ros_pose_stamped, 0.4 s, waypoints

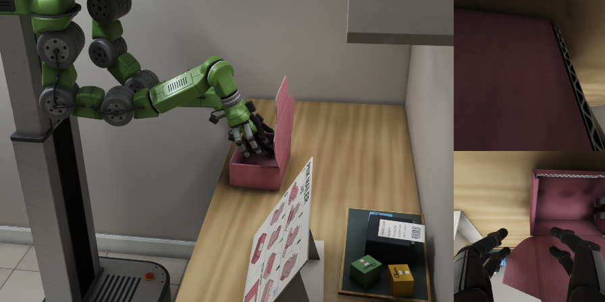R 615 -128 1023, 42 0 -91, 0 100 0, 70, tips 18 -43 147, 18 43 147, -18 43 147, -18 -43 147. L 643 107 885, 67 4 -74, -4 100 1, 3, tips 18 13 143, 18 -6 140, -18 -7 142, -18 12 143. Base. Camera 862 -1796 1931, -17 86 -48, 98 18 -3
right_pose: {position: {x: 0.6146, y: -0.1280, z: 1.0230}, orientation: {x: -0.002, y: 0.976, z: -0.001, w: 0.216}}
right_gripper: {position: 0.0697}
right_thumb: {thumb_x: 0.0184, thumb_y: -0.0430, thumb_z: 0.1465}
right_index: {index_x: 0.0184, index_y: 0.0427, index_z: 0.1468}
right_middle: {middle_x: -0.0184, middle_y: 0.0433, middle_z: 0.1467}
right_ring: {ring_x: -0.0184, ring_y: -0.0426, ring_z: 0.1468}
left_pose: {position: {x: 0.6435, y: 0.1074, z: 0.8852}, orientation: {x: -0.017, y: 0.932, z: 0.014, w: 0.361}}
left_gripper: {position: 0.0028}
left_thumb: {thumb_x: 0.0183, thumb_y: 0.0132, thumb_z: 0.1429}
left_index: {index_x: 0.0184, index_y: -0.0055, index_z: 0.1398}
left_middle: {middle_x: -0.0184, middle_y: -0.0072, middle_z: 0.1417}
left_ring: {ring_x: -0.0184, ring_y: 0.0116, ring_z: 0.1429}
base: {forward: 0.0000, left: 0.0000, turn_left: 0.000}

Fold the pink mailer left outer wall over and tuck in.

right_pose: {position: {x: 0.6137, y: -0.1266, z: 1.0235}, orientation: {x: -0.002, y: 0.976, z: -0.002, w: 0.217}}
right_thumb: {thumb_x: 0.0185, thumb_y: -0.0429, thumb_z: 0.1466}
right_index: {index_x: 0.0184, index_y: 0.0430, index_z: 0.1469}
right_middle: {middle_x: -0.0184, middle_y: 0.0434, middle_z: 0.1468}
right_ring: {ring_x: -0.0184, ring_y: -0.0430, ring_z: 0.1468}
left_pose: {position: {x: 0.6427, y: 0.1087, z: 0.8856}, orientation: {x: -0.018, y: 0.932, z: 0.012, w: 0.361}}
left_gripper: {position: 0.0000}
left_thumb: {thumb_x: 0.0183, thumb_y: -0.0080, thumb_z: 0.1311}
left_index: {index_x: 0.0184, index_y: 0.0191, index_z: 0.1240}
left_middle: {middle_x: -0.0184, middle_y: 0.0241, middle_z: 0.1204}
left_ring: {ring_x: -0.0184, ring_y: -0.0222, ring_z: 0.1206}
base: {forward: 0.0228, left: -0.0285, turn_left: 0.090}
